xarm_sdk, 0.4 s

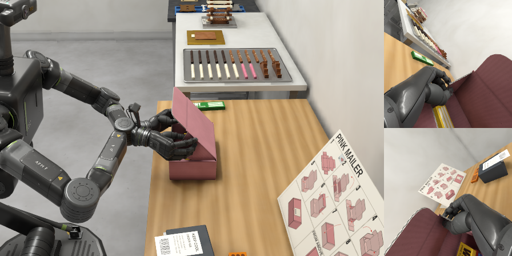R 631 -112 156, 94 31 -11, 30 -95 -6, 4, tips 14 37 124, 22 54 126, 3 56 126, -13 56 122, -28 52 109. L 615 103 105, 97 -25 3, -25 -97 -5, 0, tips 20 -47 120, 24 -60 123, 3 -60 120, -12 -75 121, -28 -77 109. Base. Camera 592 -1201 896, 3 84 -54, 100 -3 0
right.set_servo_cartesian([631.1, -111.7, 156.0, -151.9, -82.6, -10.3])
right.set_gripper_position(32)
right.move_thumb(13.7, 36.6, 124.4)
right.move_index(22.4, 54.2, 125.7)
right.move_middle(3.3, 56.3, 125.5)
right.move_ring(-12.9, 56.4, 122.1)
right.move_little(-28.3, 52.4, 109.2)
left.set_servo_cartesian([614.5, 103.0, 104.7, -60.5, -86.9, -134.1])
left.set_gripper_position(0)
left.move_thumb(19.9, -47.4, 119.8)
left.move_index(23.5, -60.4, 122.5)
left.move_middle(3.0, -59.8, 120.3)
left.move_ring(-12.4, -75.3, 121.5)
left.move_little(-28.0, -76.9, 109.4)
base.move(0.0, 0.0, 0.0)

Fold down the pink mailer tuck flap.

right.set_servo_cartesian([584.2, -110.5, 163.4, -151.8, -82.3, -10.0])
right.set_gripper_position(371)
right.move_thumb(14.9, 14.9, 124.5)
right.move_index(21.3, 77.5, 125.6)
right.move_middle(3.9, 74.5, 125.5)
right.move_ring(-12.9, 77.3, 121.2)
right.move_little(-28.4, 78.4, 109.3)
left.set_servo_cartesian([615.8, 102.5, 99.3, -74.3, -87.4, -120.5])
left.move_thumb(23.7, -75.5, 100.2)
left.move_index(21.1, -45.6, 116.5)
left.move_middle(4.8, -46.8, 113.9)
left.move_ring(-12.4, -75.1, 121.5)
left.move_little(-27.9, -76.8, 109.4)
base.move(0.0, 0.1, 0.0)
